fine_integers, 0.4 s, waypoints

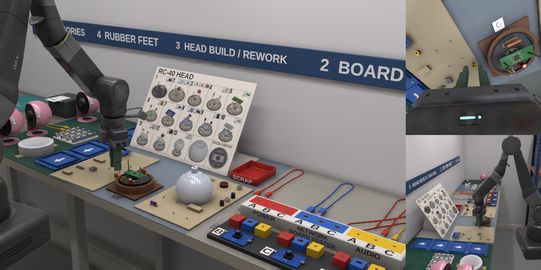R 429 -138 47, 0 0 -100, -56 -83 0, 22. Base. Camera -630 -959 596, 84 43 -33, 45 -89 1
42904,-13779,4693,-30062,9123,76,2201,0,0,0

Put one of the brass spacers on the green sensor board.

42806,-13841,2053,-30055,9140,72,2201,-1,-2,0
